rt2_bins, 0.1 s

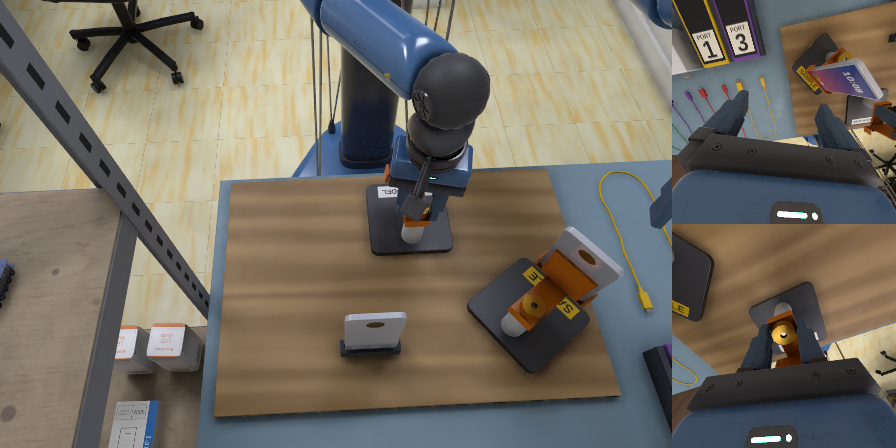R 496 -1 939, 0 -1 -100, -23 -97 1, 36. L 622 269 1086, 10 -2 -99, -35 -93 -2, 94. Base. Camera 838 -128 1509, -49 1 -87, 5 100 -1

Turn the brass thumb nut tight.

0 128 128 128 128 128 154 157 128 128 128 128 128 128 0 128 128 128
